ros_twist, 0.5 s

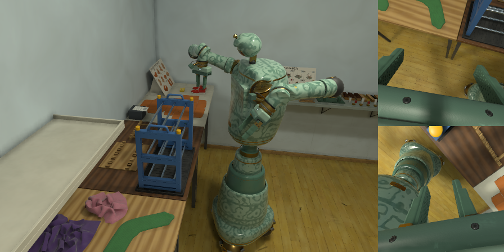R 323 -87 433, 1 0 -100, 70 -72 0, 36. L 243 527 442, 63 0 -78, -18 -97 -15, 110. Base. Camera 610 1546 1004, -12 -88 -46, -99 12 2

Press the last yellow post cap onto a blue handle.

right_twist: {linear: {x: -0.054, y: -0.041, z: 0.011}, angular: {x: 0.00, y: 0.00, z: 0.00}}
right_gripper: {position: 0.036}
left_twist: {linear: {x: 0.000, y: 0.000, z: 0.000}, angular: {x: 0.00, y: 0.00, z: 0.00}}
left_gripper: {position: 0.110}
cmd_vel: {linear: {x: 0.000, y: 0.000}, angular: {z: 0.000}}
